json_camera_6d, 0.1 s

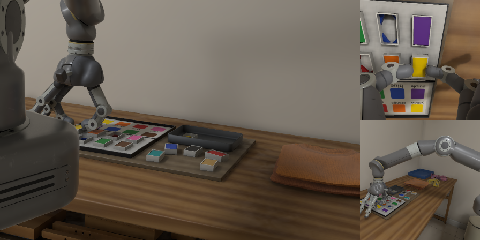R -246 16 1318, -9 97 24, -94 -16 30, 20, tips 0 -24 158, 30 113 166, 0 20 160, -30 113 166. Camera 374, 6 -97 -24
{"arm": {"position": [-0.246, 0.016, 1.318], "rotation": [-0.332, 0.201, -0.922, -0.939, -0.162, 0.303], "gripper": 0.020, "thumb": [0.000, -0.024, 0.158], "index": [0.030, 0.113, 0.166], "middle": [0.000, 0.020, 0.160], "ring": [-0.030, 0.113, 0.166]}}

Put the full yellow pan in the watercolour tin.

{"arm": {"position": [-0.246, 0.019, 1.319], "rotation": [-0.332, 0.201, -0.922, -0.939, -0.162, 0.303], "gripper": 0.017, "thumb": [0.000, -0.022, 0.157], "index": [0.030, 0.115, 0.165], "middle": [0.000, 0.018, 0.159], "ring": [-0.030, 0.115, 0.165]}}
